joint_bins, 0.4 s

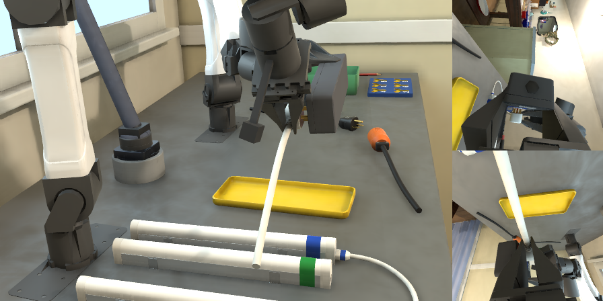R joints 24 0 99 63 57 -67, 336 -114 157, 1 60 -80, -99 -7 -7, 13. L joints 49 -11 157 -54 102 -98, 373 55 192, 80 -61 -4, -6 -14 99, 62. Camera 529 -832 404, -36 87 -35, 93 36 -6

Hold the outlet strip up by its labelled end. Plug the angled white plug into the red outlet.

129 125 133 118 130 125 10 127 128 128 128 129 128 173
